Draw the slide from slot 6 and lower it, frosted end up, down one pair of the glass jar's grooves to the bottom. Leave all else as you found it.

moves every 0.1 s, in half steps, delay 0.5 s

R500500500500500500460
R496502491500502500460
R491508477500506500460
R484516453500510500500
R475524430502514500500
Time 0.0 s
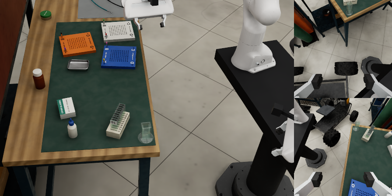C544 R512715569520567429404497471080e614641627 L602718429442579517537507592080e663697533

R469528413502518499470
R465532405502520499500
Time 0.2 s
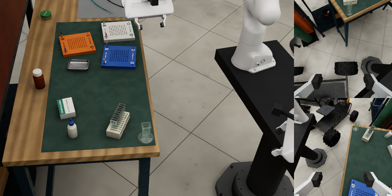C544 R512715569520567429404497471080e614641627 L602718429442579517537507592080e663697533

R463532403500522500500
R464532401500522502500
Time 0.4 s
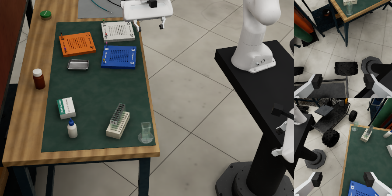C544 R510717564517567428403498475065e612642625 L602718429442579517537507592080e663697533

R466532401501522502500
R466532401502522500500
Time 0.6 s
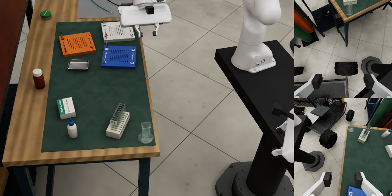C544 R507720555513568428402499481035e608643623 L602718429442579517537507592080e663697533

R466532401500522500500
R463532403500522500500
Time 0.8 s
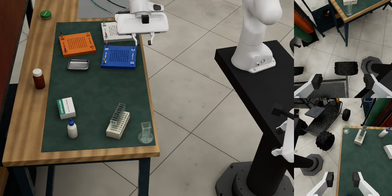C544 R503723544508568428401500489035e604646619 L602718429442579517537507592080e663697533

R464532401502522500500
R466534401501522502500
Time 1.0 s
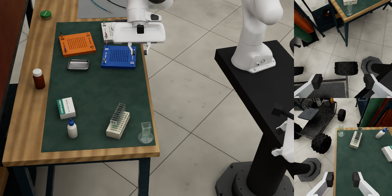C544 R499727534502569428400499497035e599649615 L602718429442579517537507592080e663697533

R467532404500522502500
R466530410500520502500
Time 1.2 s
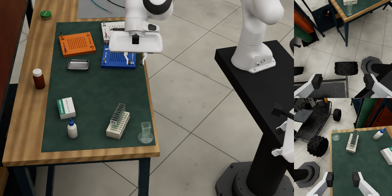C544 R495730523497569428400500505035e594653610 L602718429442579517537507592080e663697533

R472524428500516502500
R481516448500512502500
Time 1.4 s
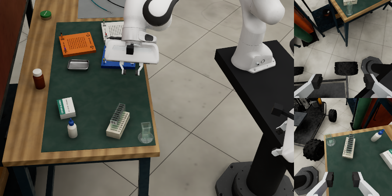C544 R491734512492570429401501513035e590658604 L602718429442579517537507592080e663697533

R488506472500508502500
L500500500
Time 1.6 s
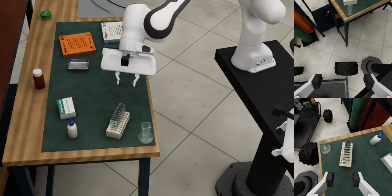C544 R487737502486571431402501521035e586665597 L602718429442579517537507592080e663697533

R498500500
hold
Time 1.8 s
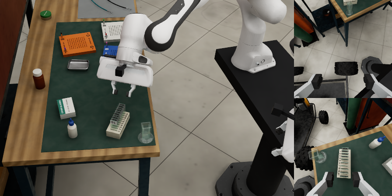C544 R484741493482571432404501526035e584671591 L602718429442579517537507592080e663697533

hold
R500500500
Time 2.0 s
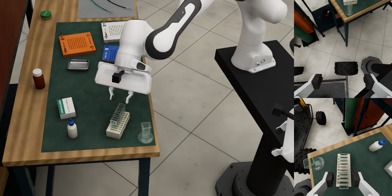C544 R483741490480571433404501529035e583674588 L602718429442579517537507592080e663697533

hold
hold
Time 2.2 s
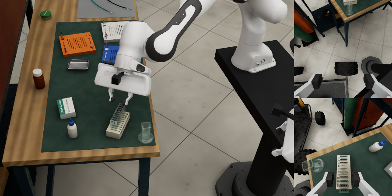C544 R483741490479571433405500530035e583674588 L602718429442579517537507592080e663697533

R500514500
R498528500
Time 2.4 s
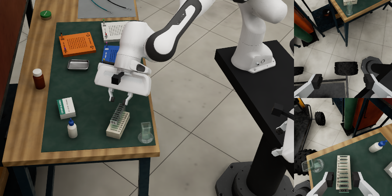C544 R483741490479571433405500530035e583674588 L602718429442579517537507592080e663697533

R498538500
R496534501
R498528500
R500522500
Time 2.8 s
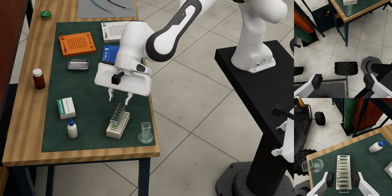C544 R483741490479571433405500530035e583674588 L602718429442579517538507592080e663697533

R502518500
R500514500
